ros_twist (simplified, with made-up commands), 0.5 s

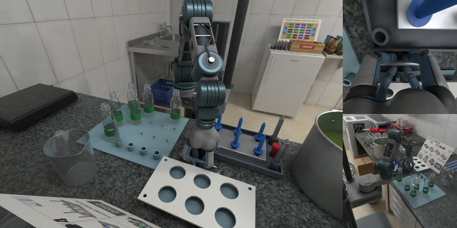R 552 160 17, 0 0 -100, 72 69 0, 29, tips 0 -24 157, 24 0 157, 0 24 157, -24 0 157. Base. Camera 978 228 484, -77 -32 -55, -39 92 1

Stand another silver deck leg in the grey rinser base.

twist: {linear: {x: 0.001, y: 0.000, z: 0.004}, angular: {x: 0.00, y: 0.00, z: 0.00}}
gripper: {position: 0.036}
thumb: {thumb_x: 0.000, thumb_y: -0.003, thumb_z: -0.001}
index: {index_x: 0.003, index_y: 0.000, index_z: 0.000}
middle: {middle_x: 0.000, middle_y: -0.001, middle_z: -0.001}
ring: {ring_x: -0.001, ring_y: 0.000, ring_z: 0.001}
cmd_vel: {linear: {x: 0.000, y: 0.000}, angular: {z: 0.000}}
